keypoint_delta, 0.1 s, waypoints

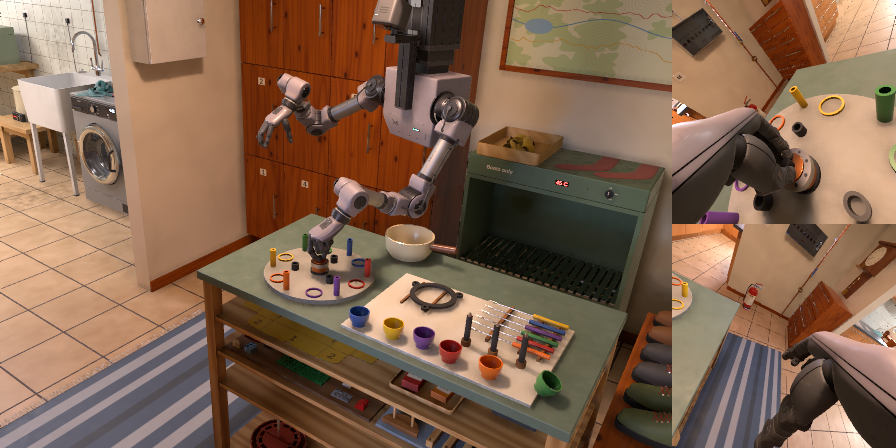R -206 639 2189, 0 100 0, -83 0 -56, 96, tips 15 -12 123, 26 105 124, 5 106 125, -16 106 122, -40 102 103. L -23 855 1661, 1 100 1, 94 -1 34, 6, tips 15 -36 124, 21 -58 125, 5 -55 125, -12 -43 56, -28 -40 50. Base. Camera 931, 1 41 91, 100 -3 0

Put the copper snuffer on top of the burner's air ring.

L499499499496501500508501504t500498500i500502499m500502499r500501500l500501501 B500500500
